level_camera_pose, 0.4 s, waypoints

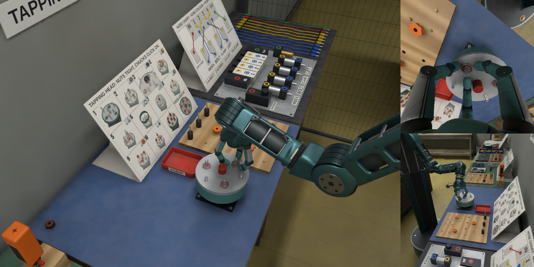R 100 752 697, 0 100 1, -42 0 -91, 33, tips 0 -25 153, 21 12 152, -22 12 153. Base. Camera 846, 0 68 73, 100 1 0
R525688424500600501458500409033t500500500i500500500m500500500 B500500500

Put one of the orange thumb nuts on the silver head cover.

R525682424500600501465500406036t500497500i502501500m498501500
